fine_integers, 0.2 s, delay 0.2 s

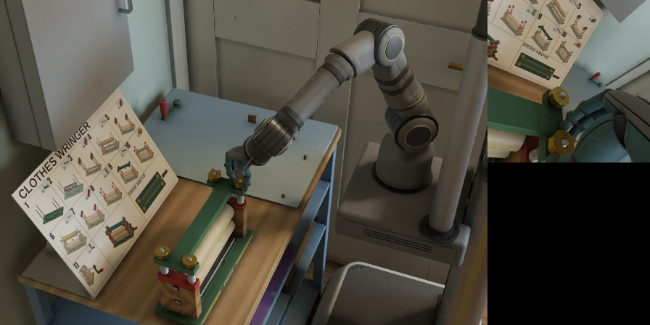R 377 293 188, 0 0 -100, 83 -56 0, 30, tips 12 16 104, 17 60 105, 3 59 105. Base. Camera -84 1377 1249, 29 -70 -65, -93 -37 -1
37662,29260,18793,-27702,-14750,-49,3026,1195,1644,10445,1705,5984,10534,308,5876,10477,0,0,0

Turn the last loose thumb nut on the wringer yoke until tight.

37421,29232,18797,-17267,-26254,-43,3731,1295,1444,10445,1705,6438,10531,310,6425,10466,-7,-15,1
